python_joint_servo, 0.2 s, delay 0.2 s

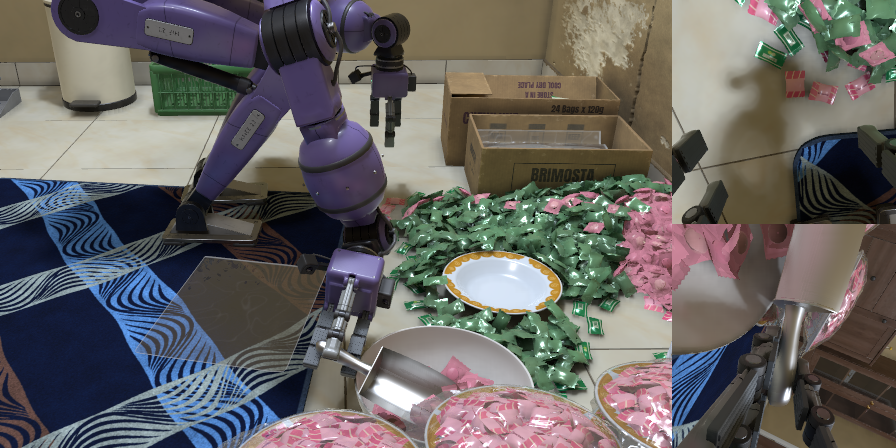R joints 44 51 -57 49 7 -85 65, 271 -684 141, -24 -94 -23, 5 -25 97, 19. L joints 33 19 -21 110 6 -91 33, 400 100 165, 0 0 -100, 0 -100 0, 128. Torso joints 19. Camera 276 -1444 745, 0 88 -47, 100 0 0
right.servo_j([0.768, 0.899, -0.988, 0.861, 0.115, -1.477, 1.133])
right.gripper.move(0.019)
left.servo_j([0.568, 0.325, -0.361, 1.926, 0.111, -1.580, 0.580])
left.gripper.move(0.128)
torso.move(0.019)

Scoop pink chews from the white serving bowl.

right.servo_j([0.768, 0.900, -0.991, 0.864, 0.122, -1.477, 1.103])
right.gripper.move(0.000)
